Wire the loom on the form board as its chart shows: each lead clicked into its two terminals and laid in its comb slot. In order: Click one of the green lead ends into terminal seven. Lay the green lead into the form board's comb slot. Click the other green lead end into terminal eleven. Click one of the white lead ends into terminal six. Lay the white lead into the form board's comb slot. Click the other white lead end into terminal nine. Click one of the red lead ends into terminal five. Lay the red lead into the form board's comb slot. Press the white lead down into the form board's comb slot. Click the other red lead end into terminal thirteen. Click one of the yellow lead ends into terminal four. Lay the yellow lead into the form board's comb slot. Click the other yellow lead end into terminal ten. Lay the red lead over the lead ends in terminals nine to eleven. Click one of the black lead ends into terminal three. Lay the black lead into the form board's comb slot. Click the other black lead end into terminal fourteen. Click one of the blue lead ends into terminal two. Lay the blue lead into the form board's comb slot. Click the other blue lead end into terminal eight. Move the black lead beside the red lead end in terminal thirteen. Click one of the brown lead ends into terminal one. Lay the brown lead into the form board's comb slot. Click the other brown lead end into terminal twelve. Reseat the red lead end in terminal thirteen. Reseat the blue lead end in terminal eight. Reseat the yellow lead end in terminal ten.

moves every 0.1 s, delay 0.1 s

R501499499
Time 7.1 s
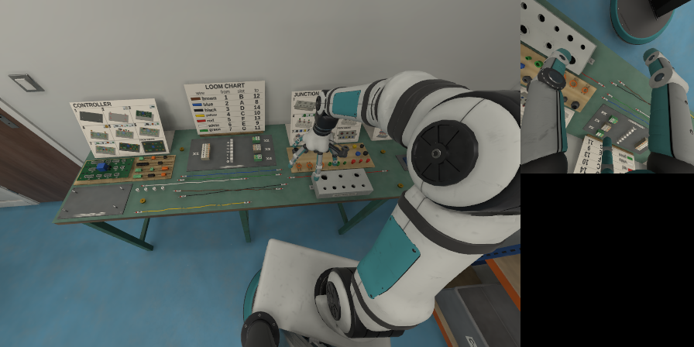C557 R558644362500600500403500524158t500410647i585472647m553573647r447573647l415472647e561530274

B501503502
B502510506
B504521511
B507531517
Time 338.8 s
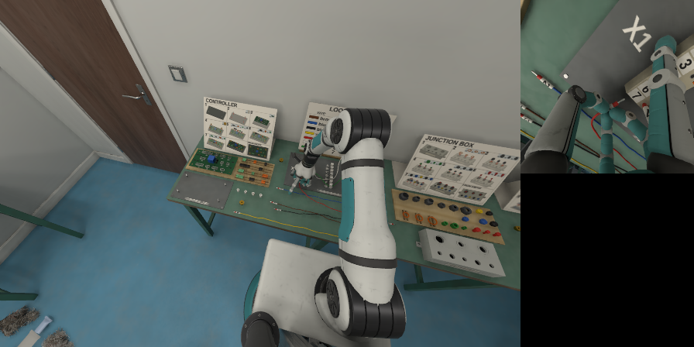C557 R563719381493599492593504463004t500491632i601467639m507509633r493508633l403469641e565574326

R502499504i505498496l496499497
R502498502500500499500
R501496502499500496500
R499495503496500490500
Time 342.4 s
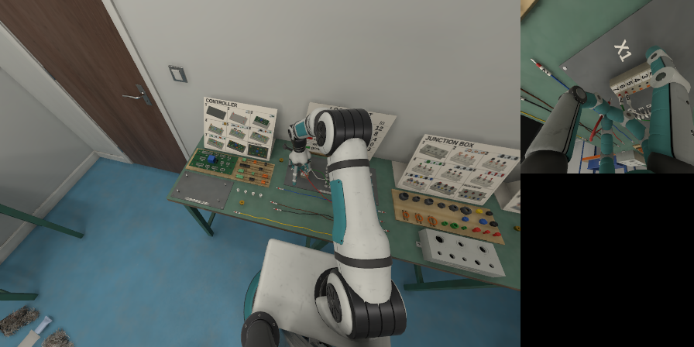C557 R563704392514597482599485494000t500493632i589471645m505504630r493509633l411471645e559577327

R509500519487481521500
R513503513489485516500
R516506507493490510500
R516509501497496505500
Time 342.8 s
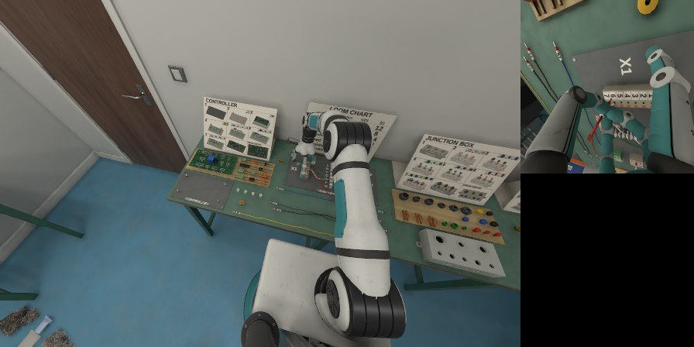C557 R567705398494594465597514520001t500493632i589471645m505505630r493509633l411471645e567593332

R514510498
R509506498500500500500
hold
hold
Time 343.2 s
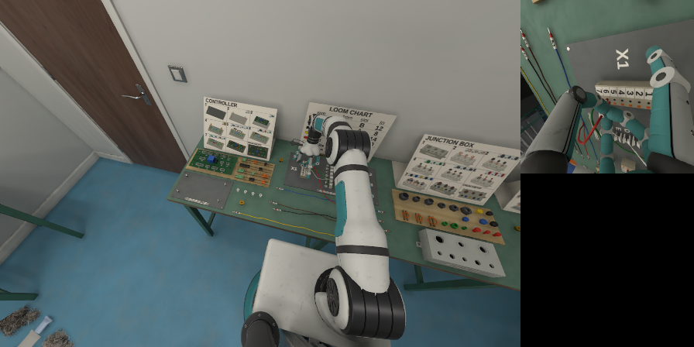C557 R571708398492593464596516521001t500493632i589471645m505505630r493509633l411471645e569597333

hold
hold
hold
hold
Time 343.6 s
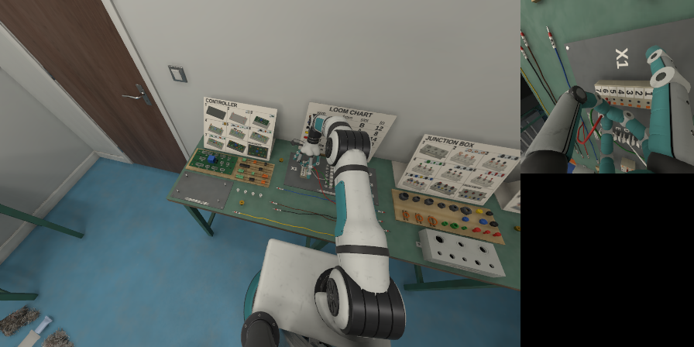C557 R571708398493593464597516521001t500493632i589471645m505505630r493509633l411471645e569597333

hold
hold
R504502498
R507505499
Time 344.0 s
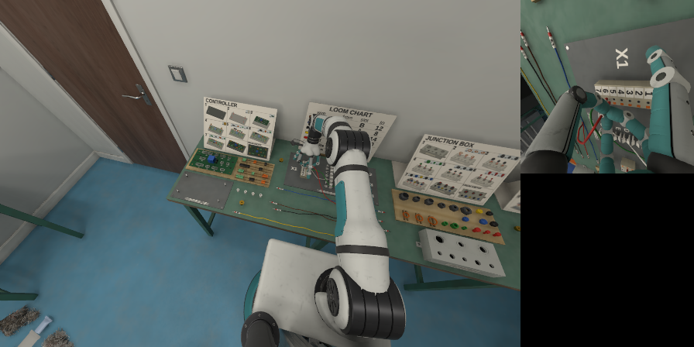C557 R571708398493593464597516521001t500492632i589471645m505505630r493509633l411471645e569597333

R506505498
R504503497
R503502497
R502502497
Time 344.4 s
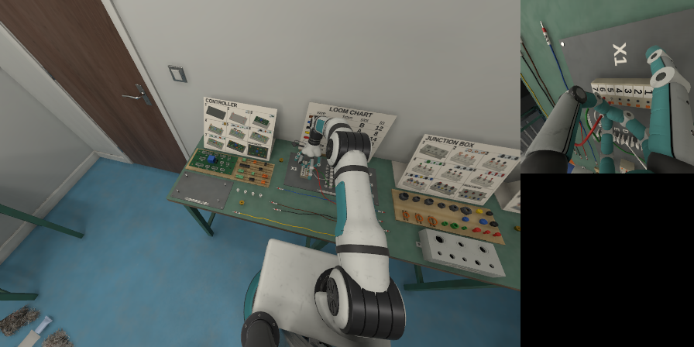C557 R573711398493593464597516521001t500492632i589471645m505505630r493509633l411471645e570599333

R501502498
R500501499
R499502500
R498502501
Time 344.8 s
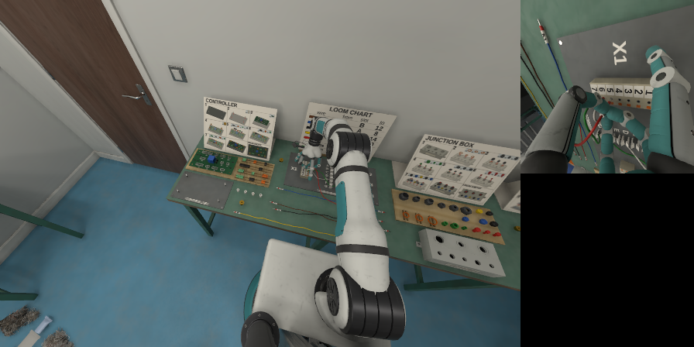C557 R573712398493593464597516521001t500492632i589471645m505505630r493509633l411471645e570600334

hold
hold
hold
Rt500510491i501500500m495495495r507490491
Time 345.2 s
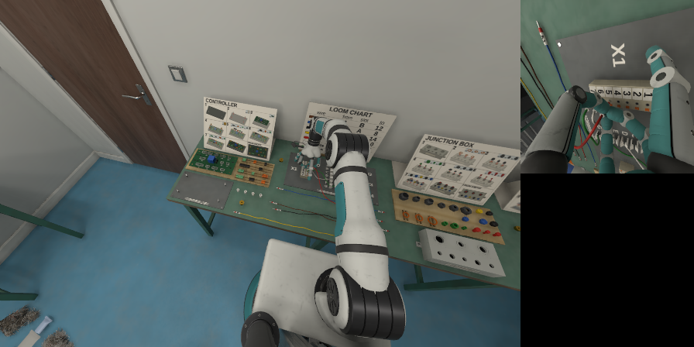C557 R573712398493593464597515521001t500492632i589471645m505505630r493509633l411471645e570600334

Rt500513489m494493493r509488488
R501502498t500513488r509487488
R501504498i499500500
R500505498
R500506498
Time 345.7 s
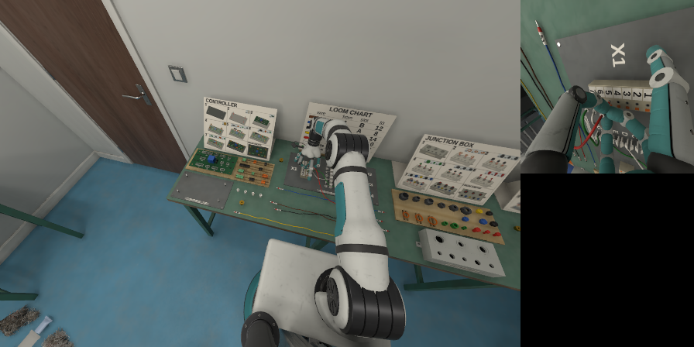C557 R573713399493593464597515521001t500492632i589471645m505505630r493509633l411471645e570601334

R500506498
R501506499
R500504499
R499503498
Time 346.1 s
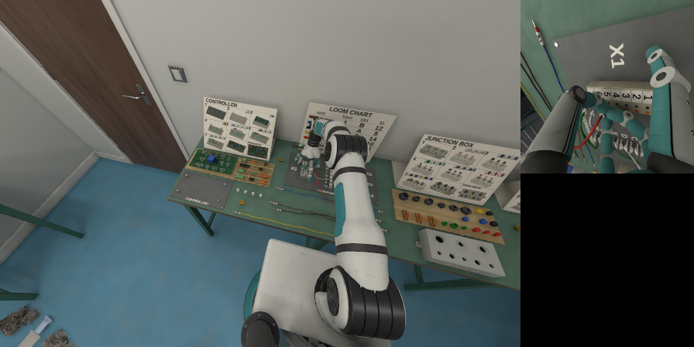C557 R573714399493593464597515521001t500492632i589471645m504504630r493509633l411471645e570602334

R500503497
hold
hold
hold
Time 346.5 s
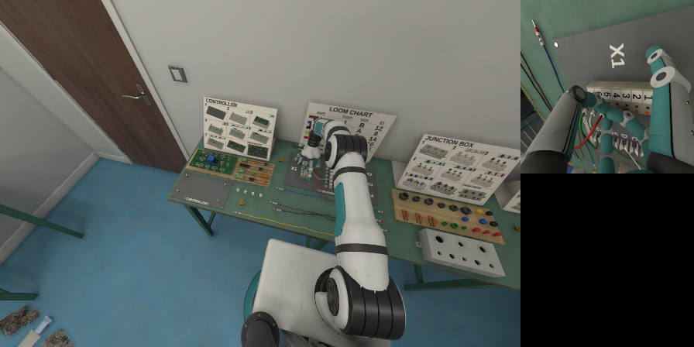C557 R573714399493593464597515521001t500492632i589471645m504504630r493509633l411471645e570602334

hold
hold
hold
hold
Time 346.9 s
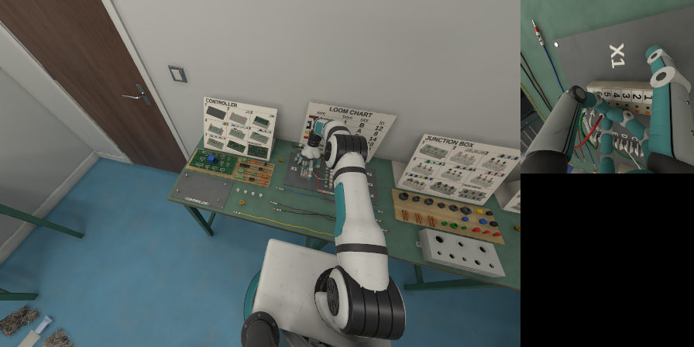C557 R573714399493593464597515521001t500492632i589471645m504504630r493509633l411471645e570602334

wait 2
R500501498
R501499498
R501497499
hold
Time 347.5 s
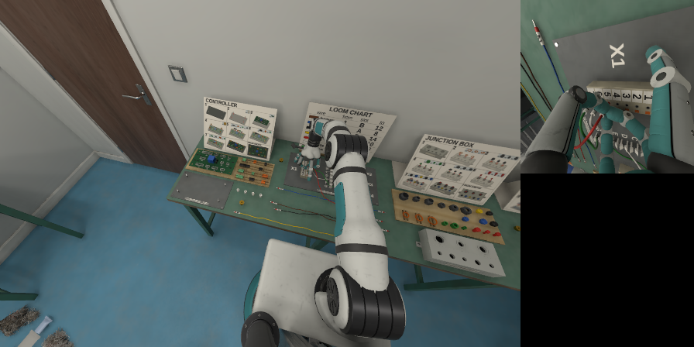C557 R573714398493593464597515521001t500492632i589471645m504504630r493509633l411471645e570601334

hold
Rt500507494m497497497r505493494
Rt500500499m500499500r500499500
R500497499t500499500m500501500r500501500
Rt500499500m500501500r499501500
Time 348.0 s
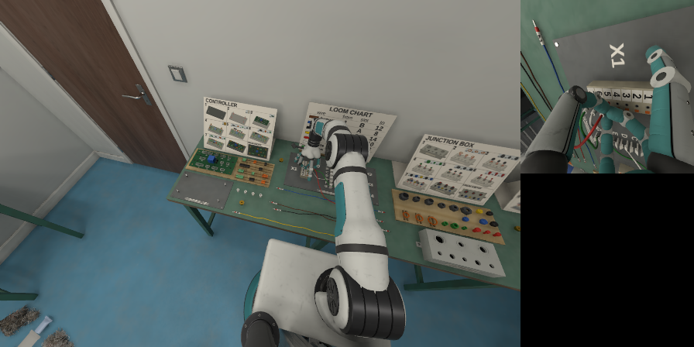C557 R573713398493593465597516521002t500492632i589471645m505504630r493509634l411471645e570601334

Rt500499500m500502500
Rt500496500i508497496m502504500r499502499l492497496
Rt500493500i515495491m504507501r497504499l487495492
Rt500493500i516495490m504507502r498503499l487496492
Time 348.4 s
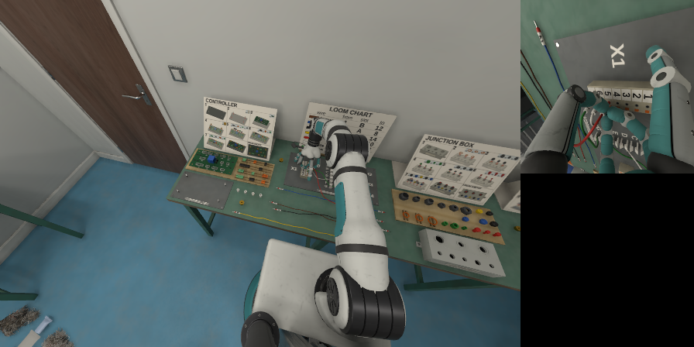C557 R573713398493593464597516521007t500489633i593469643m506507630r491511634l407470644e570601334

Ri514496490l488496491
Ri510497492l488496491
R501497498i507498494
R501492498l495498495
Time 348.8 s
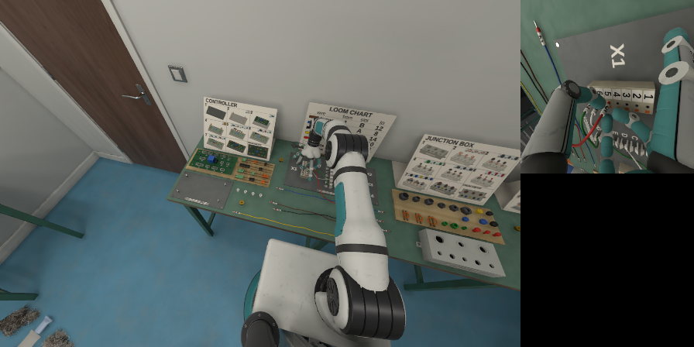C557 R573713398493593464597516521017t500483633i609464632m510513632r490514633l391465632e570601334

R501487499l498499498
R501484499
R501485499
hold
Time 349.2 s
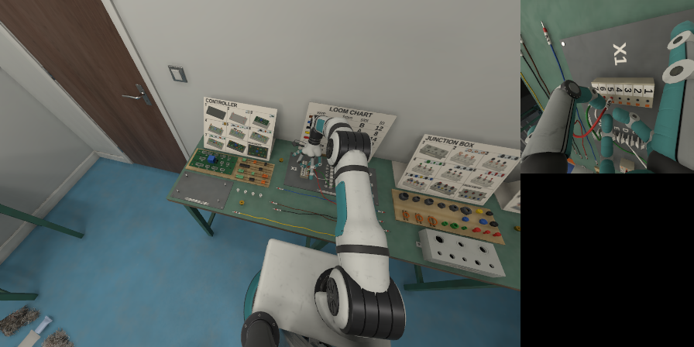C557 R573708398493593465597515521018t500483633i612464630m510513632r490514633l387463629e570596333

hold
hold
hold
R500494500
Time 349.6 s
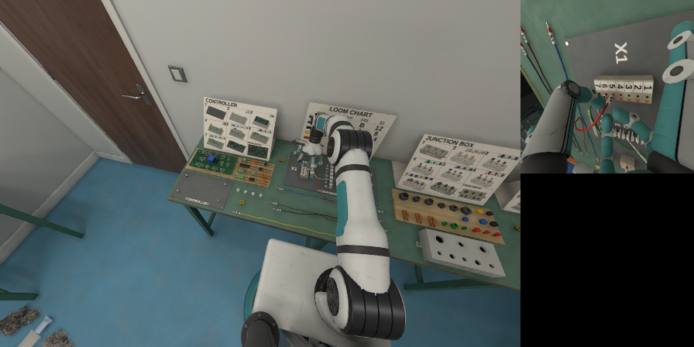C557 R573707398493593464597516521018t500483633i612464630m510513632r490514633l387463629e570596333

R499488502
R499485503502499500500
R500485502504499499500
R500482501510497498500
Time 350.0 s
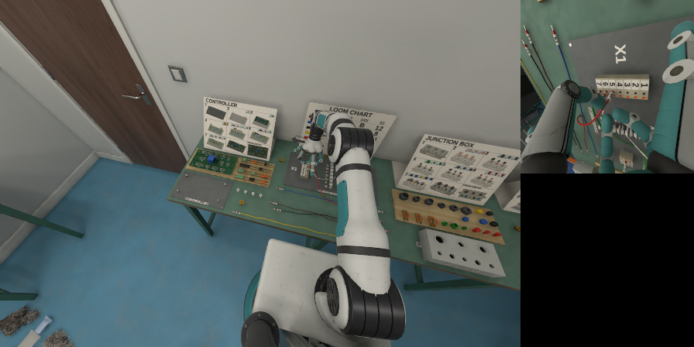C557 R572702400494594467596514522018t500483633i612464630m510513632r490514633l387463629e569592332

R499476500517494497500
R499471499522492497500
R500470498523492497500
R501480498515495498500
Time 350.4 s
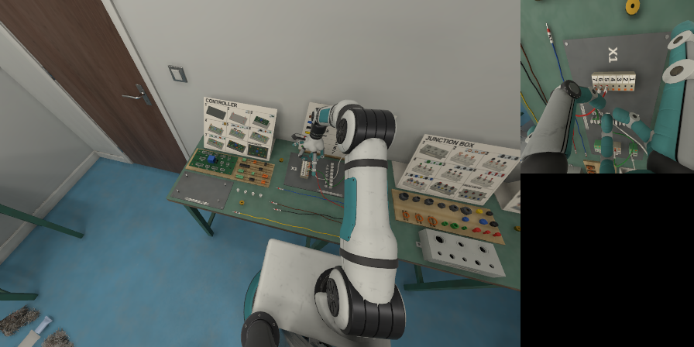C557 R572690401500600498594500535018t500483633i612464630m510513632r490514633l387463629e567568322

hold
hold
R500500500
hold
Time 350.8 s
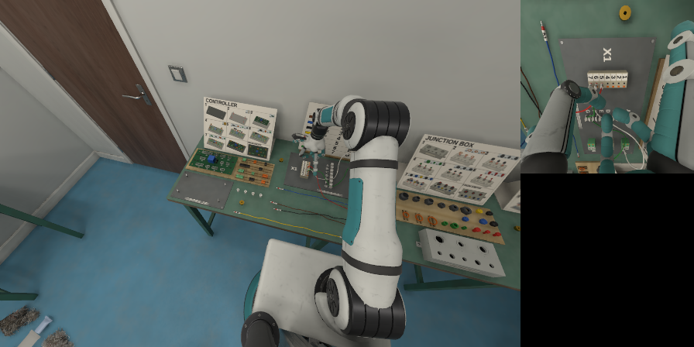C557 R572690401500600500593500536018t500483633i612464630m510513632r490514633l387463629e567565320

hold
R501498498
R501498498
hold
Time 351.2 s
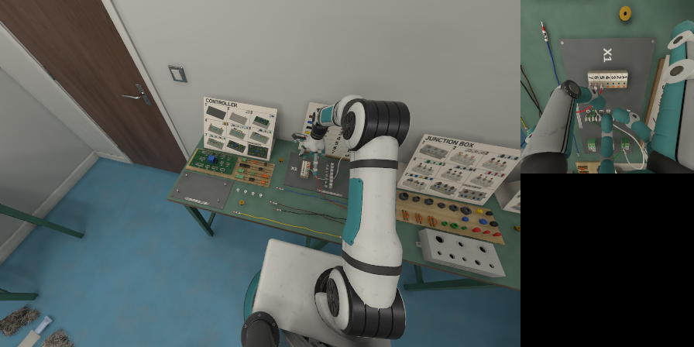C557 R572690401500600500593500536018t500483633i612464630m510513632r490514633l387463629e567565320

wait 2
Rt500507505i498501502m497495501r504495501l500500499
Ri489504509l511504509
Rt500505504i488504509m496495501l511504509
Rt500501502i488504509m496496500r503495500l512504509
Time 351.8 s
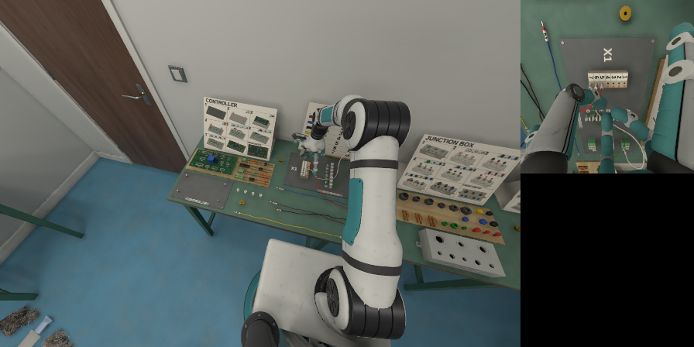C557 R572690401500600500593500536008t500489637i606466635m507509633r493510634l393465634e567565320

Rt500500502i488504508m497497501r503496501l512504508
Rt500499502i487504507m498499502r502498501l513504507
Ri487504507m499500502r501500502l513504507
Ri487504506m500501503r501501503l513504506
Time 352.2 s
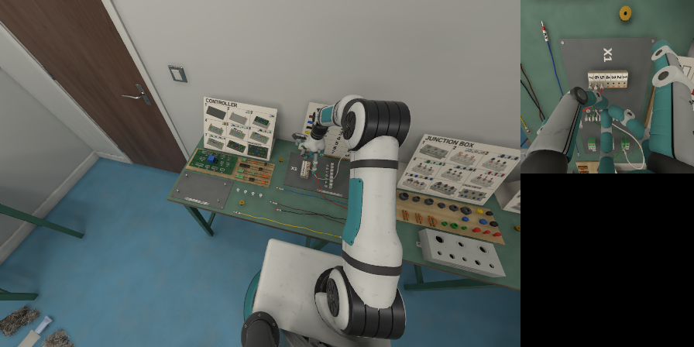C557 R572690401500600500593500536005t500488640i591471644m506507636r493507637l408470644e567565320

Ri488504504m500502503r501501503l513504505
Ri492502503m500502503r500502503
Ri494502501m501503503r499503503l507503502
Ri495502501m501503503r499503503l506502501
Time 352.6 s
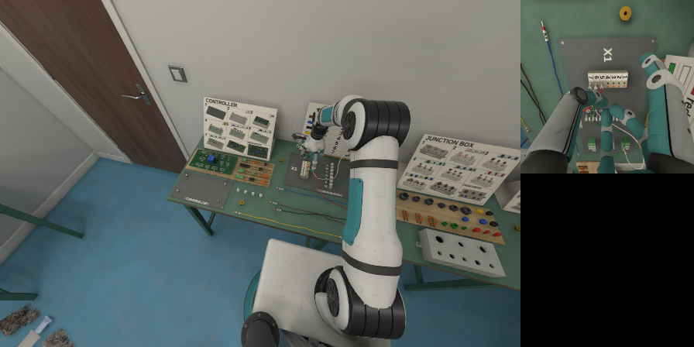C557 R572690401500600500593500536008t500488640i578475650m508509640r492510641l422475649e567565320

Rt500499501m501502503r499503503l505502501
Rt500498503i495501500m501502503r498502503l505502500
Rt500497504i496501500m502502503r498502503l505501500
R501499499t500496504i496501500m502503503r498502502l505501500
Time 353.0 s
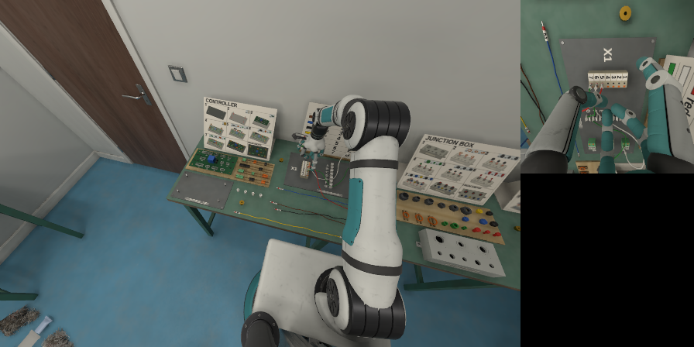C557 R572690401500600500593500536016t500486644i571477650m510513645r490514646l430477650e567565320

Rt500496503i495502500l505501500
Rt500497502l505502500
Ri495502500l505502500
Ri495501500l504502499
R503500491501492500500i497501500
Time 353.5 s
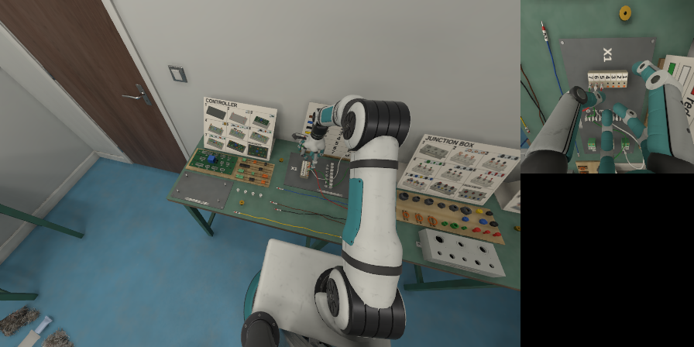C557 R572690401500600500593500536020t500482646i565479650m511514646r489515646l437479650e567565320

R507501476501477500500i498501500l502501500
R511501464500466500500i498501499l503501500
R513501461500462500500
R512501462500462500500i498500499
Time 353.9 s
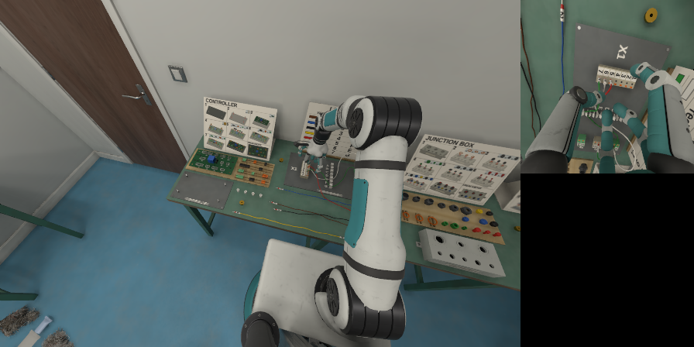C557 R575690391500600501574499567020t500482646i562480650m511514646r489515646l439481649e569558314

R512502462500462500500i497501499l502500499
R512502462499462500500
R512501462499462500500i497501499l502500499
R509501470500471500500i497501499l503501499
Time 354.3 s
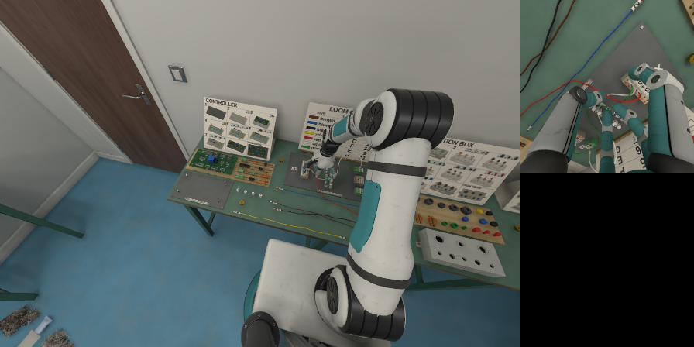C557 R581692373500600501520499598020t500482646i558481648m511515646r489515646l442481648e572551308

R505500485500486500500i497501499
Ri497501499l503501499
Ri497501499l503501499
Ri497501499
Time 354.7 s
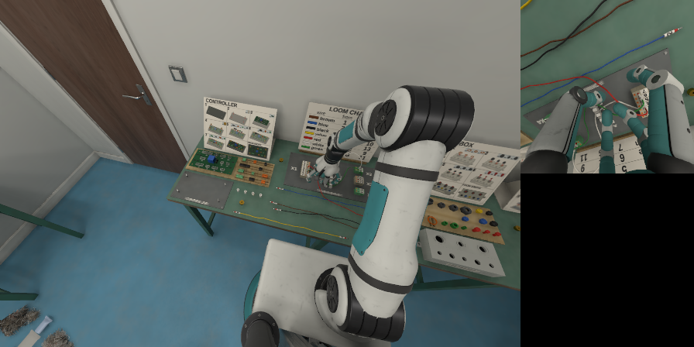C557 R582692370500600501507499600020t500482646i555482647m511515646r489515646l445482647e572549306

R501500497500509500500
R503501495500525500500l501501500
R505502494500536500500
R506502494500539500500
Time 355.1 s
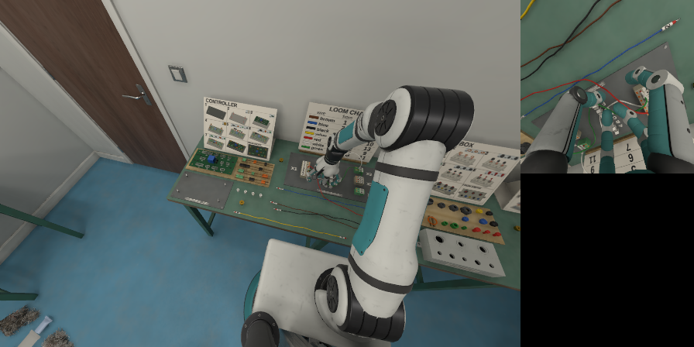C557 R583692369500600500531500595020t500482646i553483646m511515646r489515646l447483647e573549306

R506502494500540500500
R505502495500540500500
R505503495500540500500
R505503494500540500500
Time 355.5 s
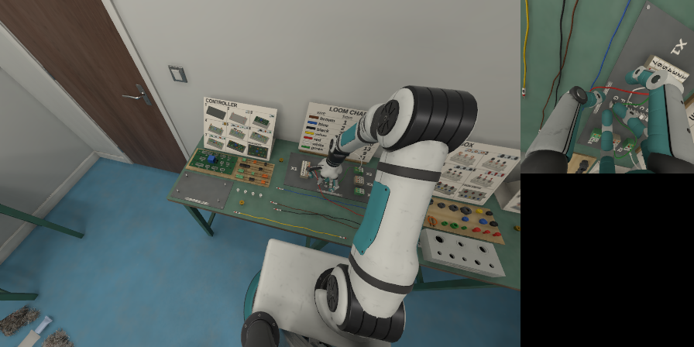C557 R585694367500600500579500561020t500482646i553483646m511515646r489515646l447483647e574550306

R505503494500540500500
R504503495500540500500
R504505495500538500500
R504507495500533500500
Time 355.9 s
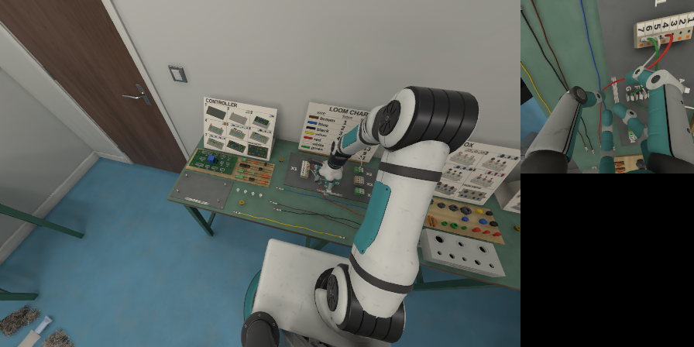C557 R587696365500600500600500506020t500482646i553483646m511515646r489515646l447483647e575550307

R504513495500523500500
R503521497500511500500
R502521498
hold
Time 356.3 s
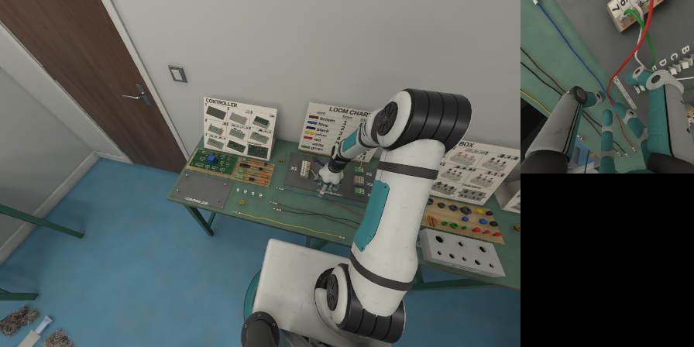C557 R588703364500600499598500478020t500482646i553483646m511515646r489515646l447483647e576555311

R500501499
hold
hold
R500506498500498500500
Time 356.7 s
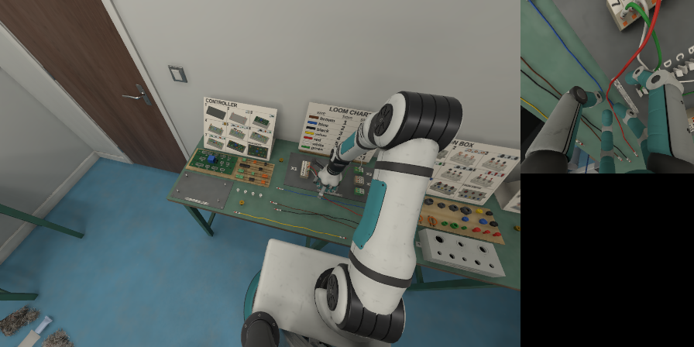C557 R588704364500600499598500479020t500482646i553483646m511515646r489515646l447483647e576555311

R500513497500497500500
R500514497
R501510499501499500500
R501509499
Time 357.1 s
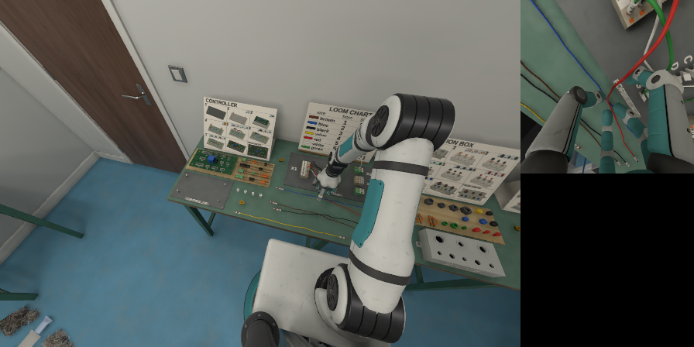C557 R588709363500600499598500481020t500482646i553483646m511515646r489515646l447483647e577558314

R500509499
R500509499
R500509498
R501505498
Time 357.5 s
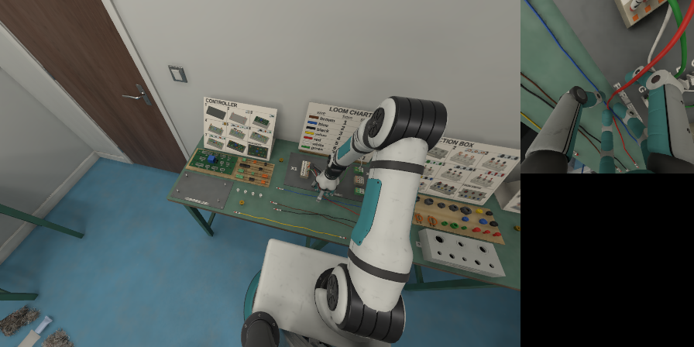C557 R587714363500600500598500482020t500482646i553483646m511515646r489515646l447483647e577561316

R501501499
hold
hold
Rt500505500m498497500
hold
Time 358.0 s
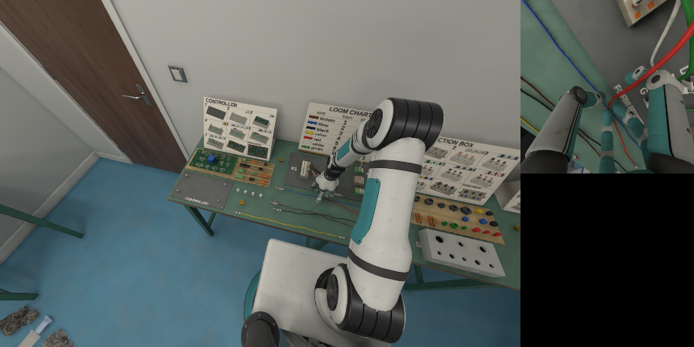C557 R588715363500600500598500482019t500483646i553483646m510514646r489515646l447483647e577562317

Rt500505500
Rt500505500m498497500
Rt500505500m498497500
Rm498497500
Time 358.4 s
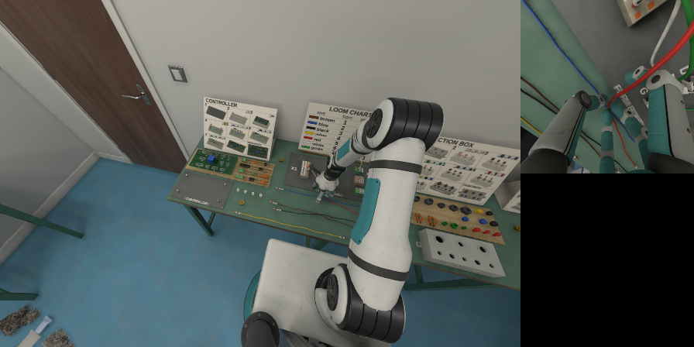C557 R588715363500600500598500482011t500491647i553483646m508510647r489515646l447483647e577562317

Rm498497500
hold
Rm498497499
Rm498498500
hold
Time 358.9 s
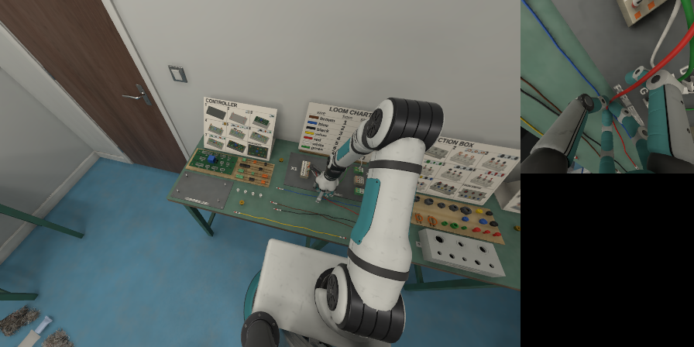C557 R588715363500600500598500482008t500491647i553483646m506508647r489515646l447483647e577562317

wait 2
R500495499
R501491499
R505489500
R509489502500498501500
